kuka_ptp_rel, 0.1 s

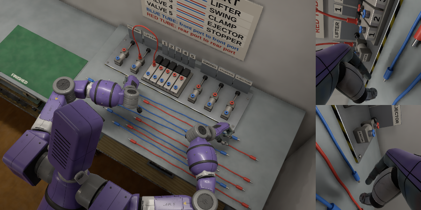R joints 114 63 -91 100 31 -77 33, 595 -422 61, 1 -67 -74, 100 1 0, 10, tips 15 29 124, 15 65 126, 6 43 74, -10 41 66. L joints 114 22 -91 94 32 -107 51, 594 139 57, -1 67 -74, -100 0 0, 10, tips 15 -29 124, 15 -65 125, 6 -43 74, -10 -40 66. Torso joints 359. Base. Camera 14 -446 1482, 36 25 -90, 51 -86 -3

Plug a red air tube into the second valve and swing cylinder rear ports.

R: PTP_REL {A1 -0.05, A2 -0.11, A3 -0.03, A4 -0.08, A5 -0.03, A6 -0.09, A7 -0.02}
R: GRIP(10.3)
L: GRIP(10.2)
